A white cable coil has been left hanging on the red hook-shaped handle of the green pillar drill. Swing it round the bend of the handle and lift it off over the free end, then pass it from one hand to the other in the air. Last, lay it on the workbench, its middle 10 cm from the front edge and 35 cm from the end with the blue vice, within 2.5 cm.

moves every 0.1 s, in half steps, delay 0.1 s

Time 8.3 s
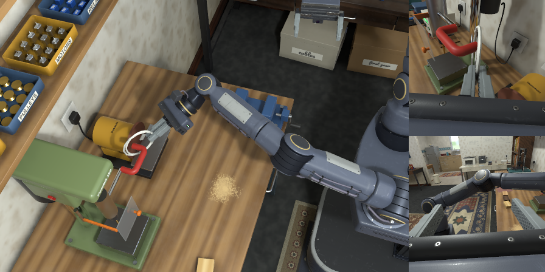C559 R562756482481507402402500519110e649744523 L434790423421537451447500585005e537776395

L514486535
L534478537
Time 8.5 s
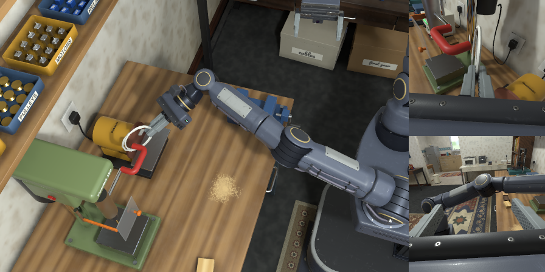C559 R562756482481507402402500519110e649744523 L435788428421536450447500585005e539780405

L548474539
L550472537
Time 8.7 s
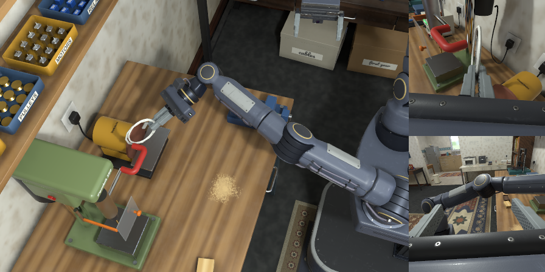C559 R562756482481507402402500519110e649744523 L439785432421535450447500585005e540778406

L542480528
L530488515
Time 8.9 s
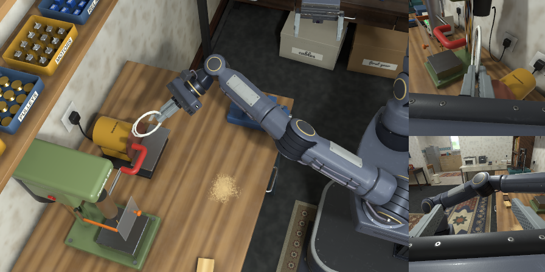C559 R562756482481507402402500519110e649744523 L443783436421535450447500585005e541776407

L515496507
L506498501
